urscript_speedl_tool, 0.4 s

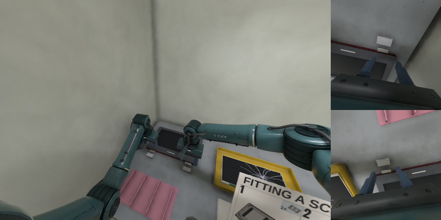R 111 538 363, 0 100 0, -92 0 38, 56. L -85 540 472, 10 97 22, -92 1 38, 56. Base. Camera 590, 0 55 84, 100 0 0

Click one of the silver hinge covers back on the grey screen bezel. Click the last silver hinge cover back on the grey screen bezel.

speedl(in_tool([0.057, -0.007, -0.009, 0.00, -0.01, 0.02]), a=5) # right
rq_move(126) # right
speedl(in_tool([0.103, -0.032, -0.040, 0.00, 0.12, 0.02]), a=5) # left
rq_move(124) # left
set_base([0.000, 0.000, 0.000])
